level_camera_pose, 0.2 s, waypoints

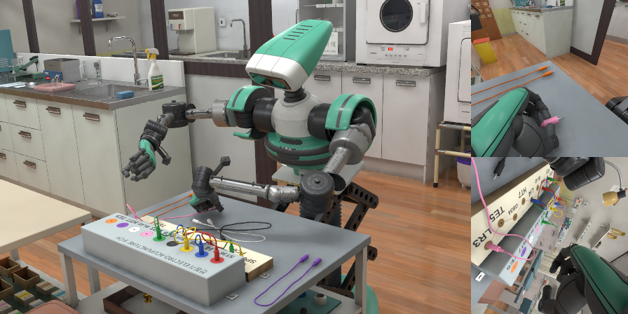R -347 500 1536, -71 43 -56, 62 1 -79, 12, tips 17 28 106, 18 66 107, 7 43 74, -10 40 66, -22 39 59. L -94 664 1661, 42 85 32, 60 0 -80, 0, tips 18 -36 106, 19 -56 107, 7 -44 66, -9 -40 59, -21 -40 53. Base. Camera 676, -1 28 96, 100 5 0
R413625634429543444562501421012t500500500i500500500m500500500r500500500l500500500 L477666665542585532560500420000t500500500i500500500m500500500r500500500l500500500 B500500500

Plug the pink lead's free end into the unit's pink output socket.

R413625634429542444562500421012t499500500i501501500m500500499r500500499 L477662665542585532560500420000t500495497i501506497m500500497r500499498l500499499
